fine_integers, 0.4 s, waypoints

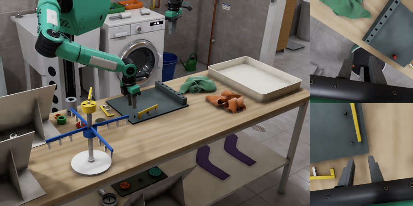R 576 -261 105, 6 12 -99, 91 -42 1, 28. L 547 188 358, 0 0 -100, -1 -100 0, 31. Base. Camera 1459 -1650 1017, -42 77 -48, 87 50 4
57561,-26091,10461,-25851,-16576,-1784,2781,54704,18774,35848,31390,-146,53,3080,0,0,0

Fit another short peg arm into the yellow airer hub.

58795,-23407,10895,-25851,-16579,-1788,2780,54722,18795,35839,31391,-144,43,3080,-5,-6,-3
